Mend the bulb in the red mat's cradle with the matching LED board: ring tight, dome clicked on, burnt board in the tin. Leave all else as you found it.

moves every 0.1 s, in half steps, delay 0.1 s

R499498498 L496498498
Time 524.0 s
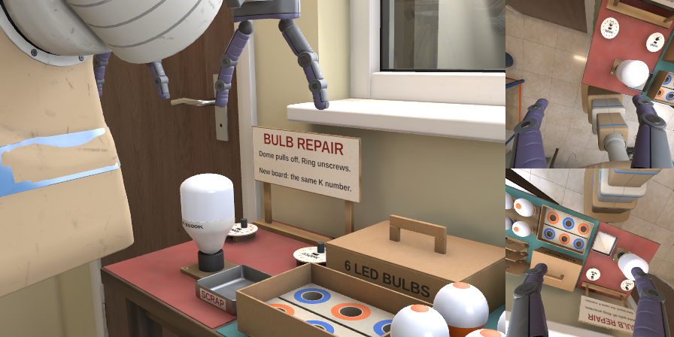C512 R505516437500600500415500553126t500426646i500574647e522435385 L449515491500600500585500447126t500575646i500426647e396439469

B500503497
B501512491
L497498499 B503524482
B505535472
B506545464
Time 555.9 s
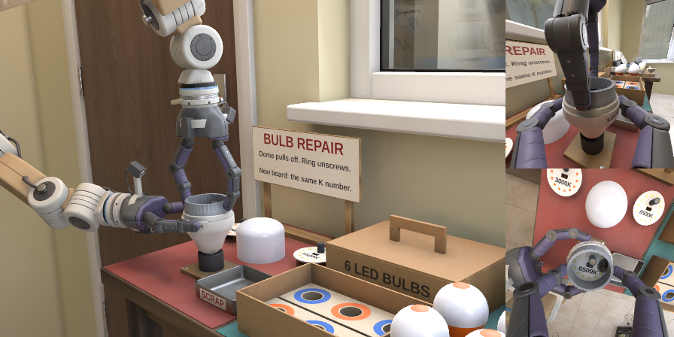C512 R480558474501600499582499443067t500458646i500542647e472462425 L479566475592500461461500408076t500548646i500456646e368546527

R497498498501562498500t500492500i500507500
R498498499501586498500t500495500i500504500
R498498499501600498500t500499500
R497498498501606498500
R497498498501606498500
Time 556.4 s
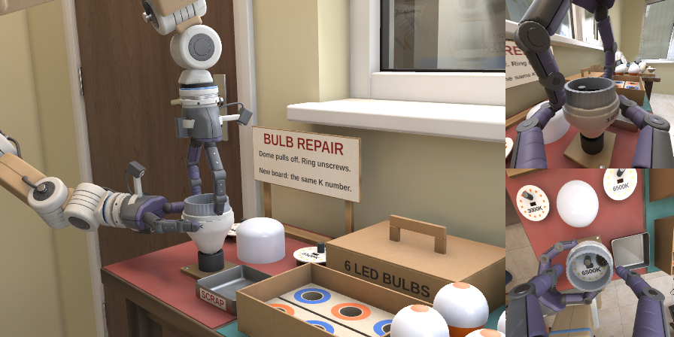C512 R480558474501600499525499403081t500451646i500548647e475467424 L479566475592500461461500408076t500548646i500456646e368546527

R497498498500606500500e502516504
R498496499501608498500
R498496499501608498500e499500502
R498498499501606498500
R497498498501608498500e496498505
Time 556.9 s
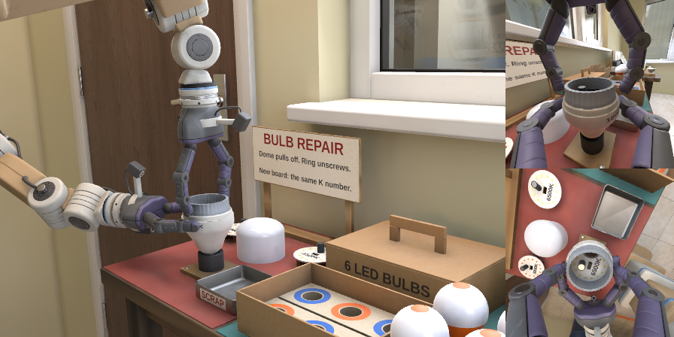C512 R480558474501600499431500427080t500451646i500548647e476469424 L479566475592500461461500408076t500548646i500456646e368546527

R497498498501606498500e498500503
R498496499501608498500e498500503
R498498499503608500500e499500502
R498496499503608500500
R497498498501608498500e498506506
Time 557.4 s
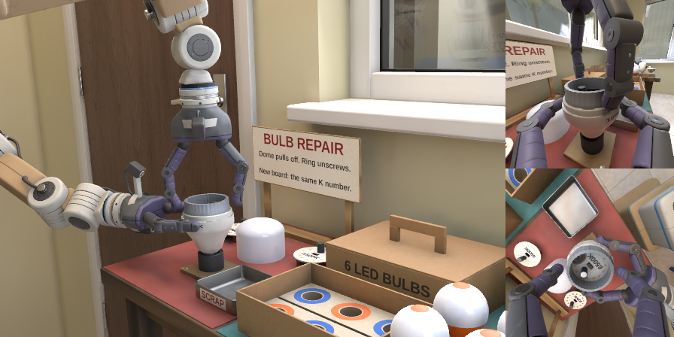C512 R480558474501600499402501519080t500451646i500548647e476469424 L479566475592500461461500408076t500548646i500456646e368546527

R497498498501608498500e495498506
R498496499501606498500e498500503
R497496498501606498500e498500503
R497498498501608498500e499502502
R498498499503606500500e500502500
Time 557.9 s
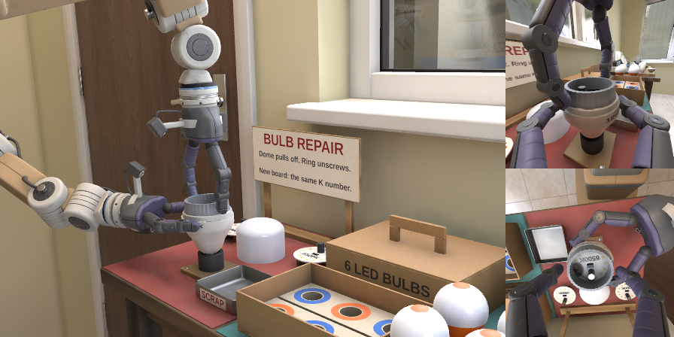C512 R480558474502600498464502593080t500451646i500548647e475469424 L479566475592500461461500408076t500548646i500456646e368546527

R498498499503606500500e499500502
R498496499501592498500
R497498498501574498500
R497498498500544500500
hold
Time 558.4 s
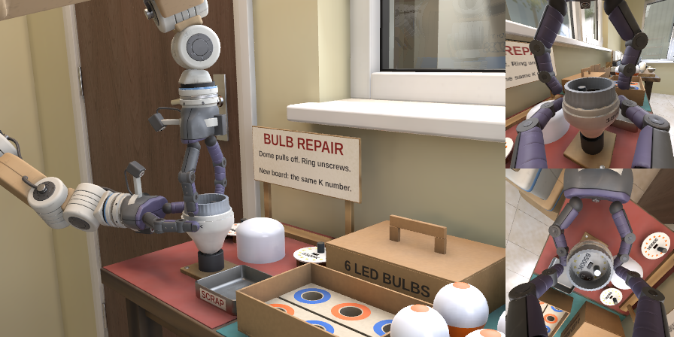C512 R480558474501600499544501590080t500451646i500548647e476470424 L479566475592500461461500408076t500548646i500456646e368546527

hold
hold
hold
R498498499500494500500t500506500i500495500e497492500
R498498499500490500500t500512500i500489500
R498496499500490500500i500489500
